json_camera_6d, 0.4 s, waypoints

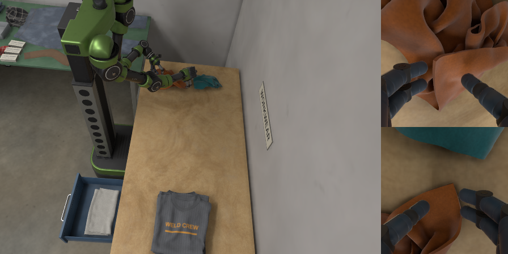R -34 -337 2169, -3 43 90, 45 81 -37, 35, tips 0 -27 146, 12 25 146, -12 26 146. L -240 -407 2156, 24 72 65, 79 24 -57, 40, tips 0 29 145, 12 -28 147, -12 -28 146. Base. Camera 2432, 10 -56 -82
{"right": {"position": [-0.034, -0.337, 2.169], "rotation": [0.892, -0.398, 0.215, 0.452, 0.810, -0.373], "gripper": 0.035, "thumb": [0.000, -0.027, 0.146], "index": [0.012, 0.025, 0.146], "middle": [-0.012, 0.026, 0.146]}, "left": {"position": [-0.240, -0.407, 2.156], "rotation": [0.567, -0.646, 0.512, 0.787, 0.242, -0.567], "gripper": 0.040, "thumb": [0.000, 0.029, 0.145], "index": [0.012, -0.028, 0.147], "middle": [-0.012, -0.028, 0.146]}, "base": [0.000, 0.000, 0.000]}

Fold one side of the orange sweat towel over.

{"right": {"position": [-0.035, -0.324, 2.183], "rotation": [0.892, -0.398, 0.215, 0.451, 0.810, -0.374], "gripper": 0.036, "thumb": [0.000, -0.027, 0.146], "index": [0.012, 0.026, 0.146], "middle": [-0.012, 0.026, 0.146]}, "left": {"position": [-0.238, -0.398, 2.166], "rotation": [0.567, -0.646, 0.512, 0.787, 0.242, -0.567], "gripper": 0.040, "thumb": [0.000, 0.029, 0.145], "index": [0.012, -0.028, 0.146], "middle": [-0.012, -0.028, 0.146]}, "base": [0.000, 0.000, 0.000]}
